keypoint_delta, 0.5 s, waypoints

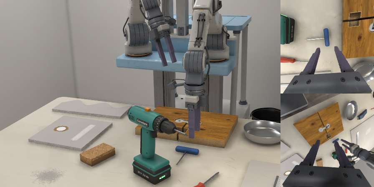R 92 419 1506, 25 91 -34, 53 -43 -73, 50. L 156 592 1236, -1 100 0, 43 0 90, 50. Camera 679, -2 34 94, 100 5 0

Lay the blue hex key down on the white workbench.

R500500500 L500493500500500500500500500
